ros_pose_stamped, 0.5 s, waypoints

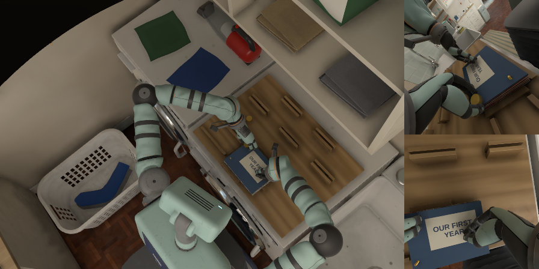R 424 92 919, -41 67 -61, 32 -52 -79, 0, tips 13 35 104, 18 42 105, 4 41 105. L 464 208 914, 0 1 -100, -15 99 1, 24, tips 15 -21 105, 20 -57 105, 6 -58 105. Base. Camera 144 -268 2485, 13 36 -92, 78 -61 -13
right_pose: {position: {x: 0.4238, y: 0.0917, z: 0.9185}, orientation: {x: -0.864, y: -0.243, z: 0.120, w: 0.423}}
right_gripper: {position: 0.0000}
right_thumb: {thumb_x: 0.0125, thumb_y: 0.0347, thumb_z: 0.1036}
right_index: {index_x: 0.0181, index_y: 0.0423, index_z: 0.1054}
right_middle: {middle_x: 0.0036, middle_y: 0.0408, middle_z: 0.1051}
left_pose: {position: {x: 0.4639, y: 0.2080, z: 0.9142}, orientation: {x: 0.076, y: -0.997, z: -0.003, w: 0.000}}
left_gripper: {position: 0.0240}
left_thumb: {thumb_x: 0.0147, thumb_y: -0.0211, thumb_z: 0.1046}
left_index: {index_x: 0.0197, index_y: -0.0572, index_z: 0.1050}
left_middle: {middle_x: 0.0057, middle_y: -0.0582, middle_z: 0.1048}
base: {forward: 0.0000, left: 0.0000, turn_left: 0.000}

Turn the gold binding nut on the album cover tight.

right_pose: {position: {x: 0.4238, y: 0.0917, z: 0.9085}, orientation: {x: -0.865, y: -0.243, z: 0.120, w: 0.423}}
right_thumb: {thumb_x: 0.0127, thumb_y: 0.0374, thumb_z: 0.1027}
right_index: {index_x: 0.0172, index_y: 0.0399, index_z: 0.1041}
right_middle: {middle_x: 0.0037, middle_y: 0.0400, middle_z: 0.1047}
left_pose: {position: {x: 0.4626, y: 0.2065, z: 0.9142}, orientation: {x: 0.525, y: -0.851, z: -0.003, w: 0.002}}
left_gripper: {position: 0.0277}
left_thumb: {thumb_x: 0.0135, thumb_y: -0.0189, thumb_z: 0.1046}
left_index: {index_x: 0.0197, index_y: -0.0589, index_z: 0.1050}
left_middle: {middle_x: 0.0058, middle_y: -0.0598, middle_z: 0.1048}
base: {forward: -0.0001, left: 0.0000, turn_left: 0.000}
